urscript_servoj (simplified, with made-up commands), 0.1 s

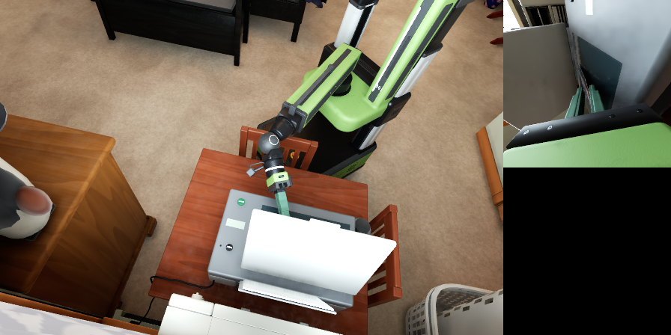R joints -21 22 65 -53 15, 637 419 172, 31 89 -34, -11 -32 -94, 14. Torso joints 288. Camera 983 625 1053, -34 -41 -85, -84 54 8
servoj([-0.3608, 0.022, 1.1361, -0.9214, 0.2698])
rq_move(223)
set_torso([0.288])

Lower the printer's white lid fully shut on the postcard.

servoj([-0.3402, 0.017, 1.1268, -0.9440, 0.2689])
